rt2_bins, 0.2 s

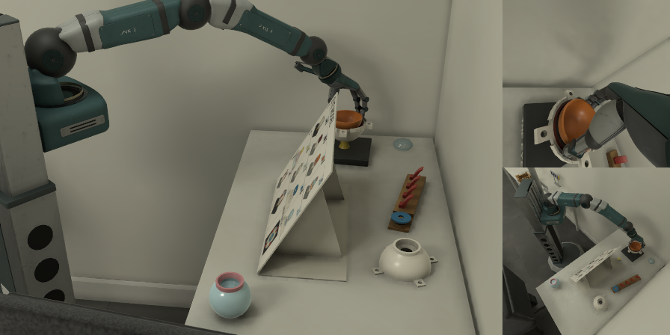R 780 -282 121, -3 -9 -100, 97 -25 0, 87, tips 16 -4 124, 21 97 126, 4 98 125. Base. Camera -597 -1381 887, 60 65 -47, 73 -68 -2

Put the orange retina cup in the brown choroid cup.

0 128 128 127 128 128 128 63 128 128 128 128 128 128 128 128 128 128 128 128
